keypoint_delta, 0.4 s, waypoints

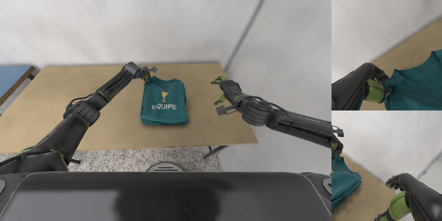R 244 413 365, -10 86 50, -9 -51 86, 90, tips 15 -5 125, 21 100 126, 3 99 125, -13 99 122, -27 96 106. L -122 533 589, 13 98 12, 0 12 -99, 0, tips 17 -44 122, 21 -59 126, 4 -56 124, -12 -56 122, -28 -58 109. Base. Head 0 57. Camera 627, 0 84 54, 100 0 0

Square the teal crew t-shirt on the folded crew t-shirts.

R500500500500498504500502496t500500500i500499500m500500500r500500500l499503498 L499500506501502475501497524t498518502i500492500m500490501r500488500l500488500 B500500500 E500500
